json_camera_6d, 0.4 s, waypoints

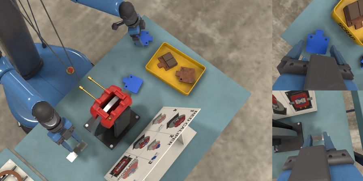R -256 222 1611, 41 64 65, -63 71 -30, 40. L 23 -268 1907, 30 36 88, -5 93 -37, 94. Base. Camera 1716, 4 -36 -93
{"right": {"position": [-0.256, 0.222, 1.611], "rotation": [0.655, 0.286, -0.700, -0.632, 0.715, -0.300], "gripper": 0.040}, "left": {"position": [0.023, -0.268, 1.907], "rotation": [0.952, -0.062, -0.299, -0.054, 0.929, -0.365], "gripper": 0.094}, "base": [0.000, 0.000, 0.000]}

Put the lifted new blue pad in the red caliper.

{"right": {"position": [-0.256, 0.222, 1.611], "rotation": [0.655, 0.286, -0.700, -0.632, 0.715, -0.300], "gripper": 0.040}, "left": {"position": [0.022, -0.262, 1.923], "rotation": [0.951, -0.064, -0.301, -0.054, 0.929, -0.367], "gripper": 0.094}, "base": [0.000, 0.000, 0.000]}
